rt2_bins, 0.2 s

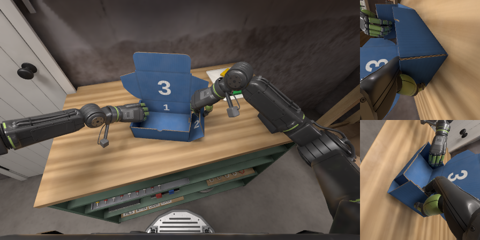R 487 -88 99, 19 -13 -97, 10 99 -11, 0, tips 15 38 124, 21 49 125, 4 51 124, -13 52 122, -28 54 110. L 545 183 28, 71 0 -70, 1 100 0, 6, tips 13 -38 124, 21 -58 124, 4 -60 125, -12 -60 121, -27 -64 109. Base. Head 0 52. Camera 97 -2 560, 62 0 -78, 0 -100 0

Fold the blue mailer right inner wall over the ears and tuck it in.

0 129 138 134 123 128 126 255 128 128 128 128 128 128 128 128 128 128 128 128 128 128 128 128 128 128 128 128 128 255 128 128 128 128 128 128 128 128 128 128 128 128 128 128 128 128 128 128 128 128
